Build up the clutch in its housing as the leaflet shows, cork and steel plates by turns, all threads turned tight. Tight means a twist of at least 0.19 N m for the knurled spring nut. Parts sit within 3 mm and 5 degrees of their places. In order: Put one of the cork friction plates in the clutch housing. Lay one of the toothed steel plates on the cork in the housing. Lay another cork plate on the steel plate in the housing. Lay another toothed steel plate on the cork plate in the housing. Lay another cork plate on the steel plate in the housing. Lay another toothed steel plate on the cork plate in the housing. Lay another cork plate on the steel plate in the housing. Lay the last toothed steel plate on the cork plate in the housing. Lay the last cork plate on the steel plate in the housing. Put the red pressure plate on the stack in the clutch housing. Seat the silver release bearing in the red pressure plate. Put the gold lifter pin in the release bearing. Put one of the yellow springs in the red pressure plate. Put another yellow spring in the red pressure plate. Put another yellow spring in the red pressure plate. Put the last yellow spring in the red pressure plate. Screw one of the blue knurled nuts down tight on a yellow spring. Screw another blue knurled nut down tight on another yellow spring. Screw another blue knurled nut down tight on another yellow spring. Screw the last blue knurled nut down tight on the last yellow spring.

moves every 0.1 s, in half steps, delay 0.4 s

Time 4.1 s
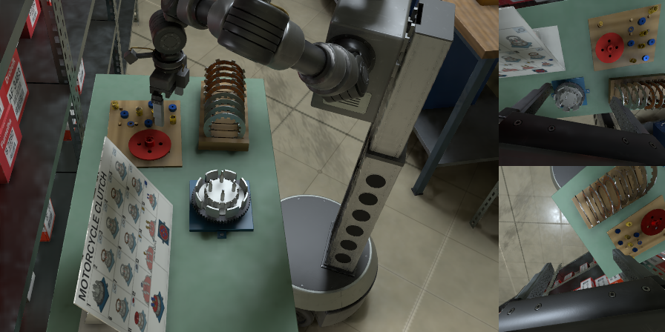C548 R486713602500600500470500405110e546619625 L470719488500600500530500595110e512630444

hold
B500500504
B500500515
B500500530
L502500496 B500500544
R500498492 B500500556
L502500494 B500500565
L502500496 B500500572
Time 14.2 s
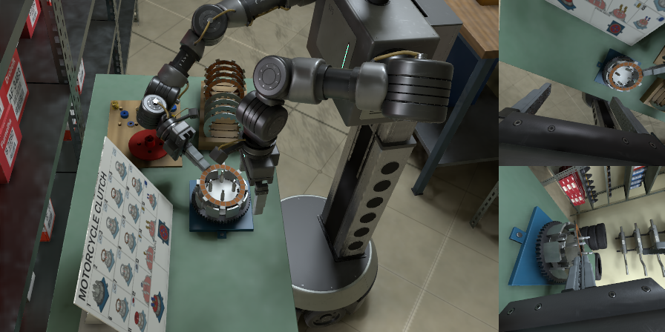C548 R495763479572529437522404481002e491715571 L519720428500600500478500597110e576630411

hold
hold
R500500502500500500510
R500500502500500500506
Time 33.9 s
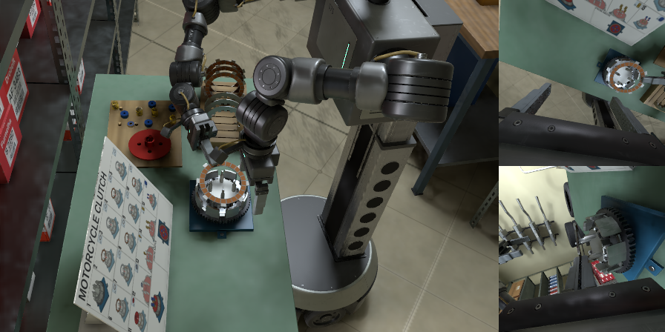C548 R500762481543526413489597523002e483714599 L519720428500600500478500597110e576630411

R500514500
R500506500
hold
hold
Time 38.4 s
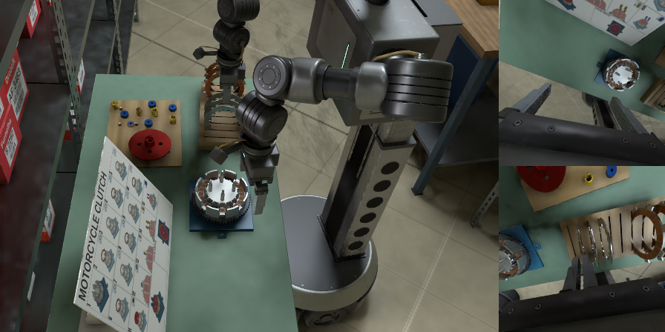C548 R505752536500600497497503600006e494644586 L519720428500600500478500597110e576630411

R500512500
hold
hold
hold
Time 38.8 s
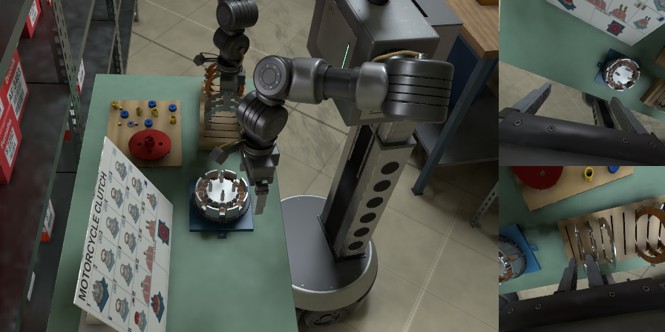C548 R505758536500600497497503600017e491649583 L519720428500600500478500597110e576630411

R500498500500500500483
hold
hold
hold
hold
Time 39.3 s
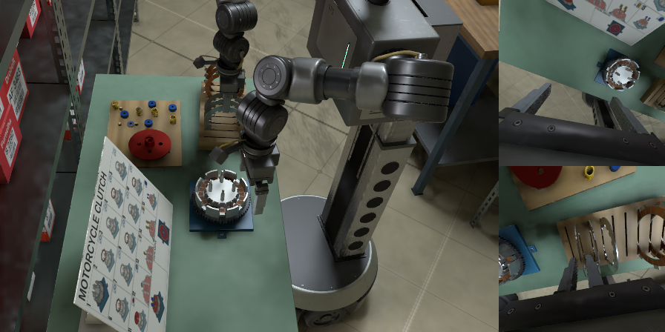C548 R506760536500600497497503600017e491650583 L519720428500600500478500597110e576630411

R500500500
hold
hold
R500490500
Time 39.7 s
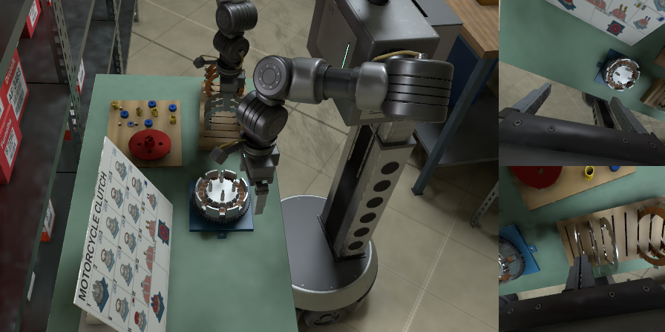C548 R506759536500600497497503600001e491650583 L519720428500600500478500597110e576630411

R500474500
R498444502500500498500
R496418504500500496500e526438534
R494394504500500494500e534426544
R492384502500500492500e538428548
R492392494494498490500e530444550
R492414480484496490500
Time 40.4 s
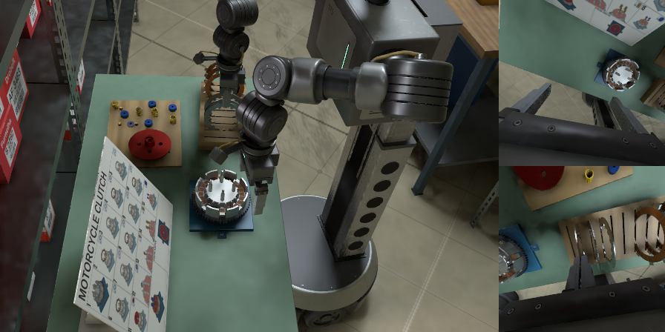C548 R505754536500600497497503600001e493646585 L518720428500600500478500597110e576630411

R490456452466492490500
R490500426450488488500
R490524410438484486500
R490528404434484488500
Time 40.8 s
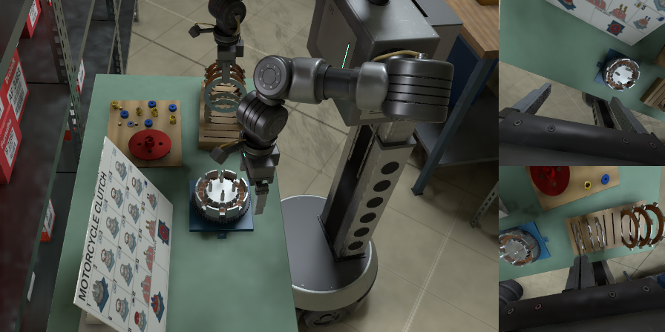C548 R504729535507600494496506600001e500630598 L519719428500600500478500597110e576630411

R492530406432484488500e444622540
R496532404432484488500
R496544402432486488500
R492554400434486488500
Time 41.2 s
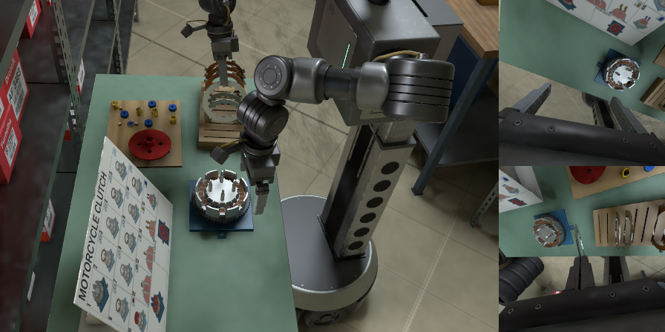C548 R502728522516593466490536593001e492641606 L519720428500600500478500597110e576630411

R490564400436486486500
R492570404438486488500e498678456
R496568426450490492500e510646452
R500562452468494494500
